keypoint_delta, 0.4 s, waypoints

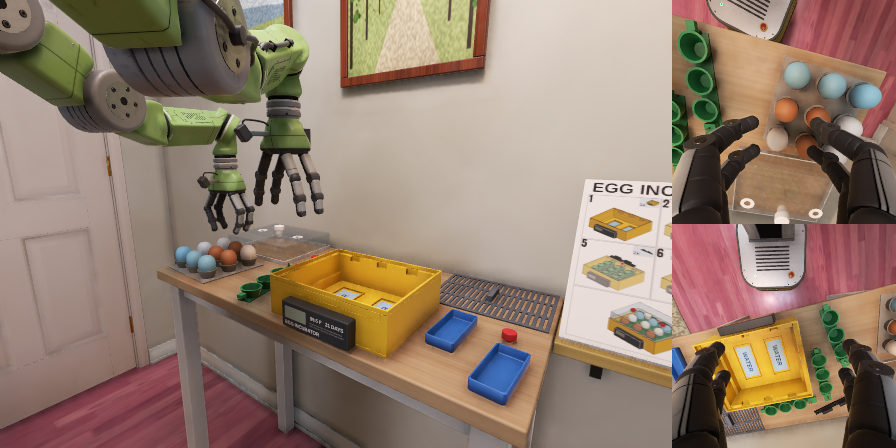R -92 95 623, 0 100 0, -65 0 76, 126, tips 18 -74 147, 18 74 147, -18 74 147, -18 -74 147. L -280 196 876, 0 100 0, -90 0 44, 56, tips 18 36 147, 18 -36 147, -18 -36 147, -18 36 147. Base. Camera 320, 0 21 98, 100 0 0

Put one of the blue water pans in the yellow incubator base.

R503498496498501498504501503t500502501i500497501m500497501r500503501 L498499499497499501505499497t500500500i500499500m500499500r500501500
